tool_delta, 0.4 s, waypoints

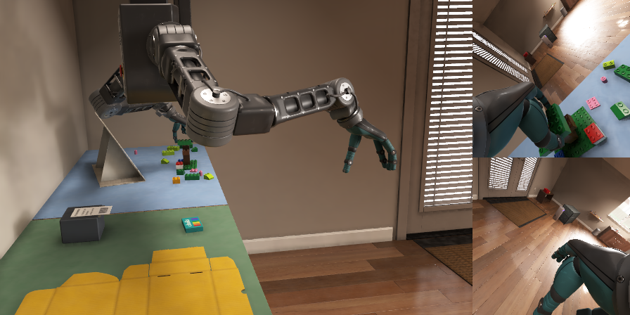R 334 314 1162, 0 100 0, 97 0 26, 96, tips 15 -12 123, 21 106 124, 4 106 125, -13 107 122. L -258 419 2124, -1 98 19, -100 0 -7, 39, tips 15 -9 125, 15 -83 125, 6 -44 63, -10 -43 56. Base. Camera 1334, -1 23 97, 100 3 0

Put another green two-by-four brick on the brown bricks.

R500500500 L501499504501500500485t501486499i501515499m500500500r500501501 B500500500
